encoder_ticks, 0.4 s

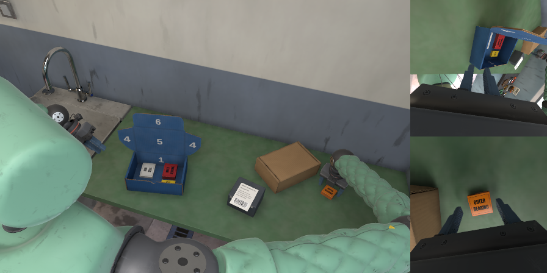R joints 74 62 -101 74 82 -56 44, 822 -662 38, 15 -8 -99, -46 -89 0, 74. L joints 82 72 -107 118 107 -37 40, 625 284 173, 12 -63 -76, 14 -75 65, 22. Torso joints 867. Base. Camera -113 -320 1111, 70 16 -70, 27 -96 4
2888,2753,898,2887,2978,1405,2547,74,2979,2871,827,3395,3269,1622,2499,22,867,0,0,2048

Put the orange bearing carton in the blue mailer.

2890,2746,873,2876,2989,1434,2540,71,2982,2873,829,3397,3269,1619,2500,22,863,0,0,2048
